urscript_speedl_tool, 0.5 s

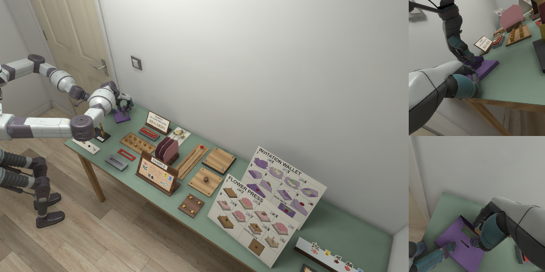R -546 1405 1569, -14 98 -11, 79 17 58, 28, tips 21 34 153, 30 82 155, 6 82 155. L -691 1462 1584, 31 95 0, -95 31 -4, 0, tips 44 -96 117, 40 -136 150, 8 -50 80. Base. Camera 1466, 3 73 68, 100 -4 0

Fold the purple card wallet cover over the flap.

speedl(in_tool([0.000, -0.003, 0.000, -0.01, -0.01, 0.00]), a=5) # right
rq_move(197) # right
set_thumb([0.000, 0.000, 0.000]) # right
set_index([0.000, 0.000, 0.000]) # right
set_middle([0.000, 0.000, 0.000]) # right
speedl(in_tool([0.000, 0.000, 0.000, 0.00, 0.00, 0.00]), a=5) # left
rq_move(255) # left
set_thumb([0.000, 0.000, 0.000]) # left
set_index([0.000, 0.000, 0.000]) # left
set_middle([0.000, 0.000, 0.000]) # left
set_base([0.000, 0.000, 0.000])
